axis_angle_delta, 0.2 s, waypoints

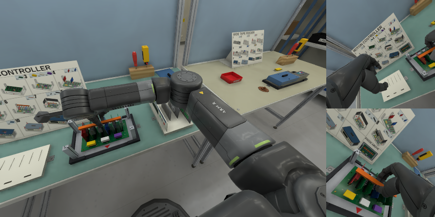R 502 92 91, 1 -5 -100, 100 0 1, 9, tips 15 33 125, 23 57 125, 6 57 125, -10 43 56, -22 42 51. L 439 342 272, 0 0 -100, -100 -2 0, 30, tips 15 -15 124, 15 -78 126, 6 -44 74, -10 -40 66, -22 -38 59. Base. Camera 100 -29 502, 65 -29 -70, -38 -92 3

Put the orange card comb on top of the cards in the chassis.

right position: 0.1 0.0 -0.1; gripper: 0.0; thumb: 0.2 1.5 -0.5; index: -0.1 -0.7 -0.2; middle: 0.0 -0.7 -0.3; ring: 0.0 0.0 0.0; little: 0.0 0.0 0.0
left position: 0.0 0.0 0.0; gripper: 3.0; thumb: 0.0 0.1 0.0; index: 0.0 0.0 0.0; middle: 0.0 0.0 -0.1; ring: 0.0 0.0 0.0; little: 0.1 0.0 0.0
base: 0.0 0.0 0.0
